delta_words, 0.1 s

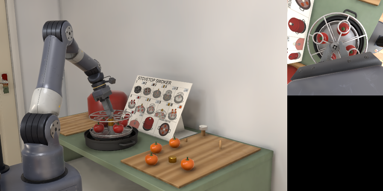R -170 412 1610, 34 94 -8, -25 1 -97, 27. Base. Camera 562, -1 20 98, 100 3 0

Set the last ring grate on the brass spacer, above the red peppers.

R down 1 tipaway 0 close 11 B500500500
